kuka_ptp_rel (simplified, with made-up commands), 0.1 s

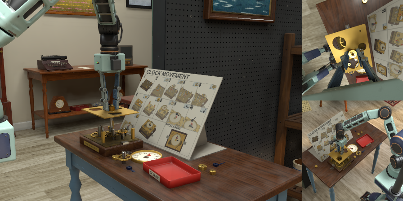R joints 20 44 60 103 -44 59 -38, 484 186 158, 1 1 -100, 100 7 1, 29. Torso joints 330. Base. Camera -32 -847 395, 55 81 -19, 83 -56 1

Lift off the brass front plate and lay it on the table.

PTP_REL {A1 -2.94, A2 -1.31, A3 -1.55, A4 -1.39, A5 2.09, A6 0.50, A7 7.36}
GRIP(0.0)
